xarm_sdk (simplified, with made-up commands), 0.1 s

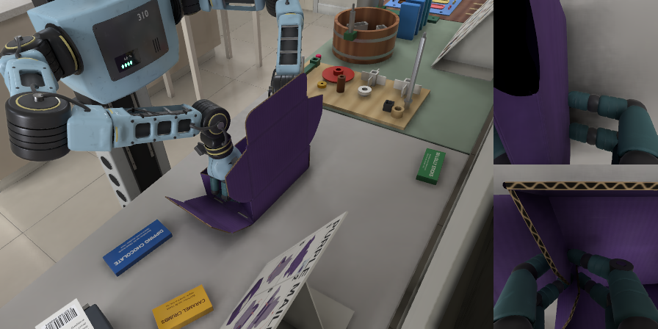R 463 -80 831, 14 6 -99, 3 100 6, 0, tips 19 -19 134, 19 -3 123, -19 5 128, -19 -10 129. L 481 133 795, 1 1 -100, 5 100 1, 4, tips 19 -2 105, 19 -22 108, -19 -22 108, -19 -2 102. Base. Camera 903 -520 1486, -49 55 -67, 79 61 -8
right.set_servo_cartesian([463.4, -79.8, 830.8, 176.3, 8.0, 177.5])
right.set_gripper_position(1)
right.move_thumb(19.2, -18.9, 134.4)
right.move_index(18.6, -2.6, 122.7)
right.move_middle(-18.6, 5.3, 128.3)
right.move_ring(-18.6, -10.0, 129.3)
left.set_servo_cartesian([480.6, 133.1, 794.7, 179.2, 0.5, 176.9])
left.set_gripper_position(30)
left.move_thumb(19.0, -2.0, 105.3)
left.move_index(18.6, -22.1, 107.7)
left.move_middle(-18.6, -21.7, 108.1)
left.move_ring(-18.6, -1.6, 102.2)
base.move(0.0, 0.0, 0.0)

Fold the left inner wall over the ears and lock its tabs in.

right.set_servo_cartesian([465.4, -76.7, 829.3, 176.0, 7.8, 177.9])
right.set_gripper_position(2)
right.move_thumb(18.6, -13.0, 133.0)
right.move_index(18.6, -8.3, 118.8)
right.move_middle(-18.6, -4.8, 122.9)
right.move_ring(-18.6, 3.8, 123.2)
left.set_servo_cartesian([479.5, 132.2, 789.1, 178.6, 0.0, 176.9])
left.set_gripper_position(29)
left.move_thumb(19.5, -1.0, 105.3)
left.move_index(18.6, -22.6, 107.7)
left.move_middle(-18.6, -21.7, 108.6)
left.move_ring(-18.6, 0.0, 102.1)
base.move(0.0, -0.1, 0.0)
